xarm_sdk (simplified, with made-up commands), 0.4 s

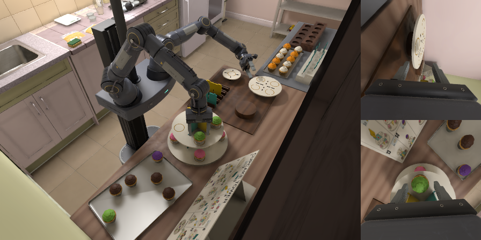R 569 -181 182, 11 -13 -99, -79 -61 0, 69. L 537 508 76, 73 -65 -21, 16 -14 98, 61. Base. Camera 920 -751 988, -42 53 -73, 81 58 -4
right.set_servo_cartesian([568.9, -181.2, 182.3, -179.9, -9.7, -52.1])
right.set_gripper_position(529)
left.set_servo_cartesian([537.5, 507.9, 75.8, 102.0, 0.0, 48.5])
left.set_gripper_position(473)
base.move(0.0, 0.0, 0.0)

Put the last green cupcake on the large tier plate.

right.set_servo_cartesian([547.8, -256.6, 198.3, -179.8, -9.8, -42.7])
left.set_servo_cartesian([537.6, 507.4, 76.1, 102.1, 0.0, 48.5])
base.move(-0.1, 0.0, 0.0)
